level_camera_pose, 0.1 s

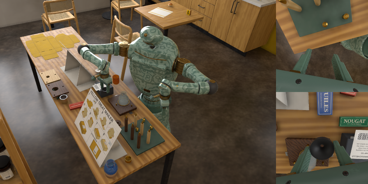R -197 1131 1345, -1 100 -1, -73 0 68, 53. L 206 1100 1108, 1 100 0, -6 0 100, 50. Base. Camera 1292, 3 65 76, 100 -4 0
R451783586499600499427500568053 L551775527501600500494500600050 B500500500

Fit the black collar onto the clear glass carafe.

R465782589500600500438500578047
